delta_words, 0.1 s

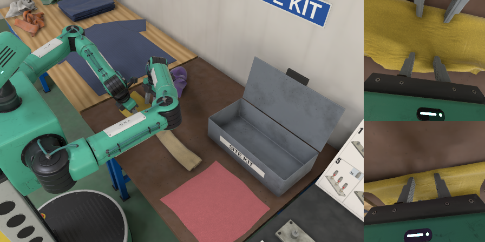R -173 994 1089, -24 95 -21, 66 0 -75, 42. L -244 991 1029, 24 95 21, 67 0 -74, 40. Base. Camera 1012, -1 71 70, 100 2 0

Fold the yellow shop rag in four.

R down 3 L down 3 open 3 B500500500
